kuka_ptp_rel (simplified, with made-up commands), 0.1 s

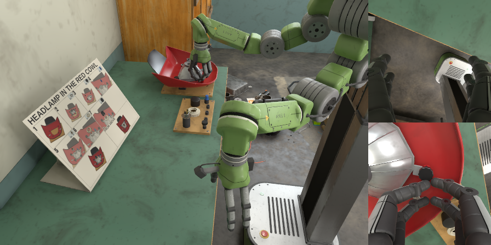R joints 5 -2 49 60 130 136 -32, 526 -229 61, 1 2 -100, -91 42 0, 0, tips 16 -6 141, 18 10 143, -18 8 142, -18 -8 142. L joints 48 -18 81 48 56 -143 119, 362 509 124, 0 0 -100, 36 -93 0, 126, tips 18 74 147, 18 -74 147, -18 -74 147, -18 74 147. Torso joints 786. Base. Camera 387 979 730, 14 -78 -61, -99 -17 -2

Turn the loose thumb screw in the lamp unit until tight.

R: PTP_REL {A1 0.01, A2 0.19, A3 -0.13, A4 -0.14, A5 0.06, A6 -0.08, A7 0.05}
R: GRIP(28.2)
L: PTP_REL {A1 -0.09, A2 0.12, A3 -0.06, A4 -0.09, A5 -0.06, A6 0.03, A7 0.06}
